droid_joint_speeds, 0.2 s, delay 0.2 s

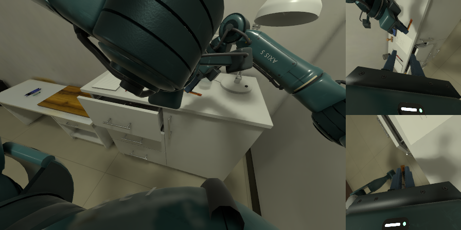R joints 86 8 -66 71 -87 87 -4, 509 79 348, -4 47 -88, 91 -34 -22, 10. L joints 138 26 -94 136 -94 98 19, 362 93 458, 79 17 -60, -61 3 -79, 36. Torso joints 231. Camera 108 23 601, 69 20 -70, 28 -96 0

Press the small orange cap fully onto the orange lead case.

[-0.04, -0.38, -0.07, -0.80, -0.10, -0.22, -1.15, 1.00, -0.16, 1.14, -0.16, -0.11, 0.13, -0.46, -1.11, 0.67, -0.005]
